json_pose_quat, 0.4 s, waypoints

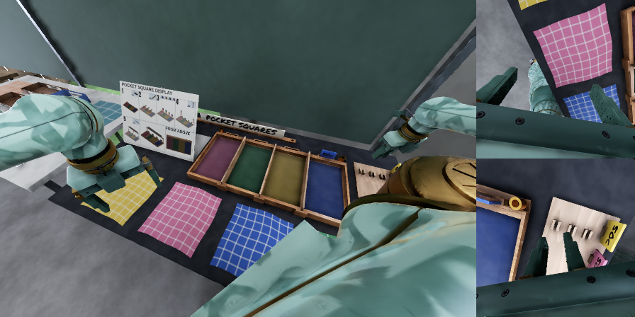R 159 -739 929, 15 -9 -98, -43 -90 1, 24. L 439 52 1031, 0 0 -100, 0 -100 0, 110. Base. Head -35 48. Camera 126 -45 1383, 55 -38 -74, -58 -82 0
{"right": {"position": [0.159, -0.739, 0.929], "rotation": [0.026, 0.971, -0.221, 0.083], "gripper": 0.024}, "left": {"position": [0.439, 0.052, 1.031], "rotation": [0.000, -1.000, 0.000, 0.000], "gripper": 0.110}, "base": [0.000, 0.000, 0.000], "head": [-0.613, 0.839]}

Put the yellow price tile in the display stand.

{"right": {"position": [0.085, -0.811, 0.910], "rotation": [0.069, 0.891, -0.428, 0.137]}, "left": {"position": [0.440, 0.052, 1.032]}}
